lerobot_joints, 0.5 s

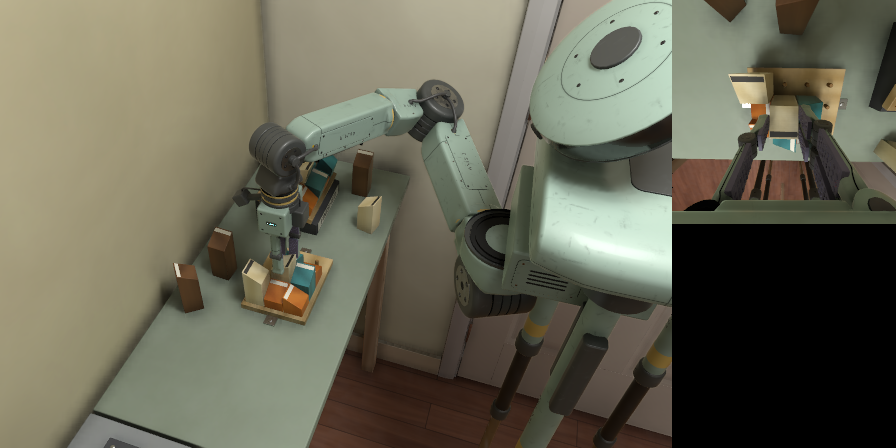R joints 66 106 -69 121 -65 98 61, 604 -10 103, 0 1 -100, -3 -100 -1, 36. Torso joints 550. Base. Camera 309 713 932, 19 -70 -69, -96 -28 2
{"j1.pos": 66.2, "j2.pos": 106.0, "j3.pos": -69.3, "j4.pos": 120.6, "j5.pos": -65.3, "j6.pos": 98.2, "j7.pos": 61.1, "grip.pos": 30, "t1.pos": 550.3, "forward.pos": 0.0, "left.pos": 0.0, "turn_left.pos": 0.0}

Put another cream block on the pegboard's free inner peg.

{"j1.pos": 66.1, "j2.pos": 106.1, "j3.pos": -69.4, "j4.pos": 120.5, "j5.pos": -65.3, "j6.pos": 98.3, "j7.pos": 61.0, "grip.pos": 39, "t1.pos": 551.1, "forward.pos": 0.0, "left.pos": 0.0, "turn_left.pos": 0.0}
